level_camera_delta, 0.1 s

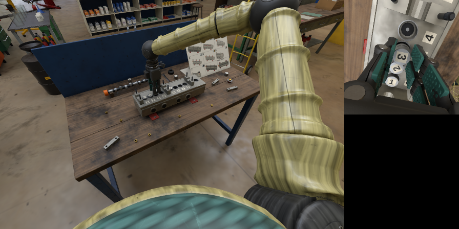R -102 529 708, 0 100 2, 51 1 -86, 27. Base. Camera 672, 0 73 68, 100 0 0

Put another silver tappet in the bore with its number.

R500505499500500500496
